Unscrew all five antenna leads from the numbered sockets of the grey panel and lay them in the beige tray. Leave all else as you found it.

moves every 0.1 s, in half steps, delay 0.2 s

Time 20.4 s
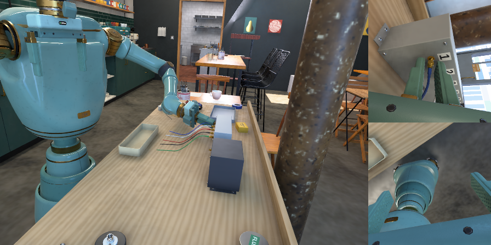C520 R424525399501600500450501414110e364486363 L537582476585520452491415448016e479543568

L499500504611500479500
L499500504615498480500e524480425
L499500504615498478500
L500498502613498477500
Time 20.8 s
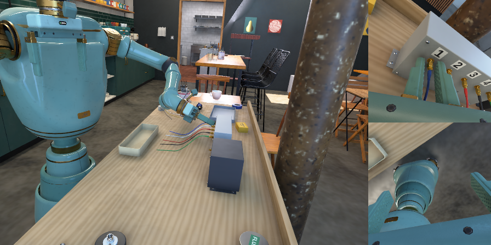C520 R424525399501600500450501414110e364486363 L537583477590537475483478404016e486535555

L500498502611498479500
L498496502611498481500e497508418
L498496502590498482500
L498496502564500487495
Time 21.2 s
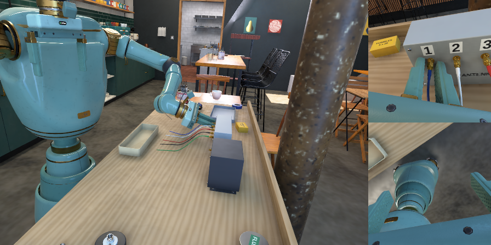C520 R424525399501600500450501414110e364486363 L537583478594533503485551415016e487536542

L498500502534500493500
hold
L500498502500498500497
L500498502500500500500
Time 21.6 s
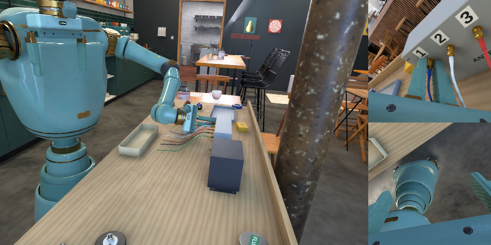C520 R424525399501600500450501414110e364486363 L537582478597519517491587451011e486538532

L500498502500500500497
hold
hold
L500500500496500499500
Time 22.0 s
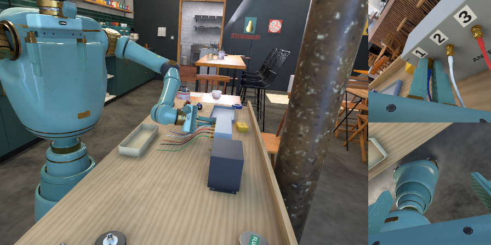C520 R424525399501600500450501414110e364486363 L537582478597519517491587451008e486538532

L500500500477500503500
L500500500451500510500
L500502500423500516500e508484551
L500502500400500519500
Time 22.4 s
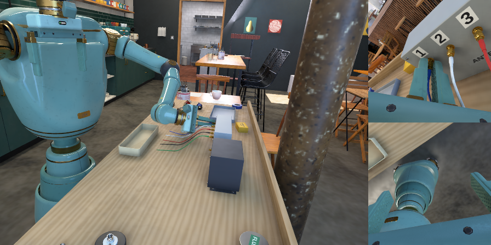C520 R424525399501600500450501414110e364486363 L537582478597521515491583445008e486538533

L500502500389498521500
R500500500 L500502498387498521500
L500500498387498523500e489504579
L500500498389498523500
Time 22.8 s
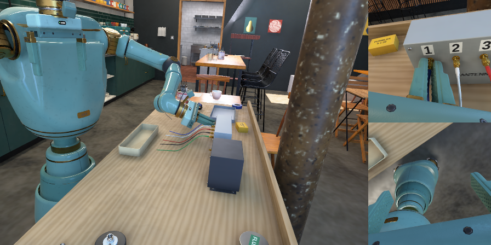C520 R423525400501600500450501414110e364485363 L537583477593537494483528406008e487535547

L500498498387498523500
L500498498393498522500e473528549
L500498498410498519500
L500498498435498515508
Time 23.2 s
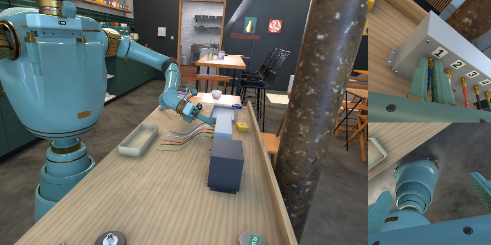C520 R423525400501600500450501414110e364486363 L537582477587529460485438423008e481539566

L500498500465498509500
L500502502493498503500
L498500502523498497500
L498502502549500490500
